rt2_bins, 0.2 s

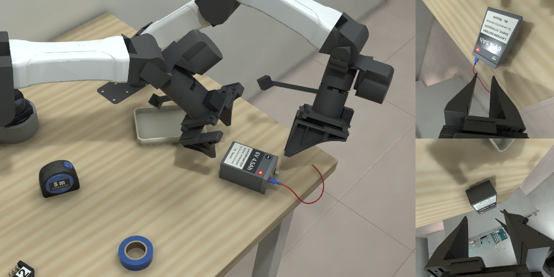R 382 221 93, 56 41 -72, -33 91 26, 75. L 492 312 78, 15 -51 -84, -45 73 -52, 31. Camera 874 -410 921, -44 54 -72, 73 68 6

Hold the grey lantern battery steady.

0 138 134 121 130 125 125 0 128 128 128 128 128 128 149
